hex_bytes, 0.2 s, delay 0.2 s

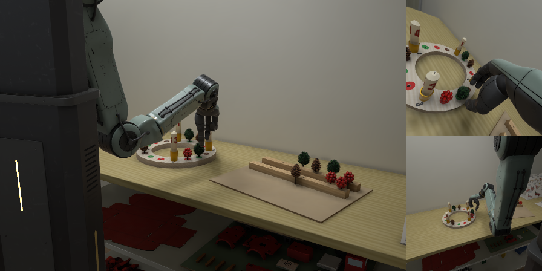R 4 408 1445, -1 99 12, 13 -12 98, 43, tips 19 26 148, 31 87 150, 8 89 149, -13 48 79. Base. Camera 506, 0 26 96, 100 -1 0

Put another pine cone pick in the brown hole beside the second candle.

61D75A7C37E77C39C29E9800800800800800800800800800800800800800800800
